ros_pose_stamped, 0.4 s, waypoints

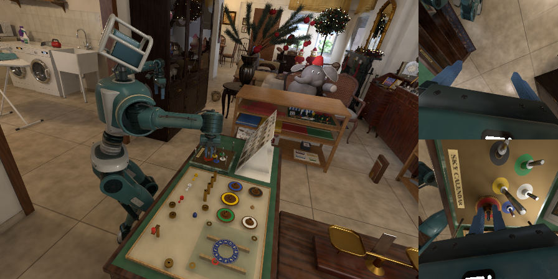R 420 -194 53, 1 1 -100, 87 -49 0, 18. L 300 360 242, -1 0 -100, -9 100 0, 110. Base. Camera -107 -1097 714, 44 76 -47, 89 -46 9
right_pose: {position: {x: 0.4204, y: -0.1945, z: 0.0530}, orientation: {x: -0.862, y: -0.506, z: -0.005, w: 0.002}}
right_gripper: {position: 0.0183}
left_pose: {position: {x: 0.2996, y: 0.3602, z: 0.2423}, orientation: {x: 0.044, y: -0.999, z: 0.001, w: 0.003}}
left_gripper: {position: 0.1100}
base: {forward: 0.0000, left: 0.0000, turn_left: 0.000}

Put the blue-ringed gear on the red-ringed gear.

right_pose: {position: {x: 0.4205, y: -0.1945, z: 0.0550}, orientation: {x: -0.862, y: -0.506, z: -0.006, w: 0.002}}
right_gripper: {position: 0.0341}
left_pose: {position: {x: 0.2998, y: 0.3602, z: 0.2426}, orientation: {x: 0.044, y: -0.999, z: 0.001, w: 0.003}}
base: {forward: -0.0002, left: 0.0000, turn_left: 0.000}
